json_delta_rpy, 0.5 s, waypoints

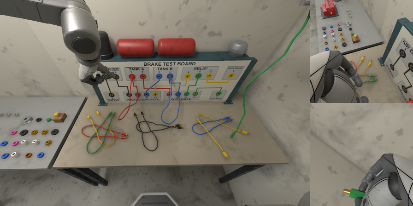R 584 -464 651, 99 10 -7, 9 -99 -5, 3, tips 17 36 123, 19 62 123, 7 49 67, -12 47 60. L 554 200 401, 44 -35 -83, 0 -92 39, 10, tips 17 -32 123, 18 -70 124, 7 -47 80, -11 -43 71. Base. Head -1 47. Camera 134 -2 704, 68 -1 -73, -1 -100 0

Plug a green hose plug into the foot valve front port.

{"right": {"position": {"x": 0.0, "y": 0.2, "z": 0.1}, "rotation": {"roll": 0.0, "pitch": 0.1, "yaw": 0.0}, "grip": 0.00, "thumb": {"thumb_x": -4.0, "thumb_y": 11.0, "thumb_z": -4.0}, "index": {"index_x": 1.3, "index_y": -8.3, "index_z": -3.6}, "middle": {"middle_x": 0.0, "middle_y": 0.3, "middle_z": 0.1}, "ring": {"ring_x": 0.0, "ring_y": 0.1, "ring_z": 0.0}}, "left": {"position": {"x": 0.1, "y": 0.0, "z": 0.0}, "thumb": {"thumb_x": 0.0, "thumb_y": 0.7, "thumb_z": 0.1}, "index": {"index_x": -0.2, "index_y": 0.4, "index_z": -0.1}, "middle": {"middle_x": -0.1, "middle_y": -0.1, "middle_z": -0.5}, "ring": {"ring_x": 0.4, "ring_y": -0.3, "ring_z": 0.2}}, "base": {"forward": 0.1, "left": -0.2, "turn_left": 0.0}}
